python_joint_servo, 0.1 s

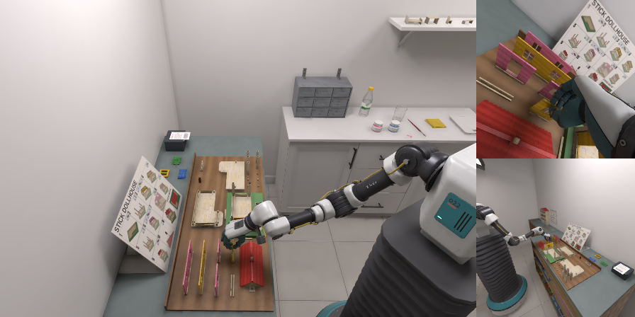R joints 12 25 85 4 -62 32, 511 -454 90, 6 -3 -100, 86 -50 7, 1, tips 17 42 121, 21 58 122, 4 58 121, -12 67 122, -28 69 109. Torso joints 457. Base. Camera 846 169 1119, -38 -67 -63, -87 49 0
arm.servo_j([0.217, 0.441, 1.484, 0.076, -1.083, 0.554])
arm.gripper.move(0.001)
arm.move_thumb(0.017, 0.042, 0.121)
arm.move_index(0.021, 0.058, 0.122)
arm.move_middle(0.004, 0.058, 0.121)
arm.move_ring(-0.012, 0.067, 0.122)
arm.move_little(-0.028, 0.069, 0.109)
torso.move(0.457)
base.move(0.000, 0.000, 0.000)

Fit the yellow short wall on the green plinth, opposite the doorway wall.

arm.servo_j([0.218, 0.446, 1.495, 0.080, -1.095, 0.554])
arm.gripper.move(0.000)
arm.move_thumb(0.017, 0.047, 0.120)
arm.move_index(0.022, 0.056, 0.121)
arm.move_middle(0.005, 0.054, 0.120)
arm.move_ring(-0.013, 0.067, 0.122)
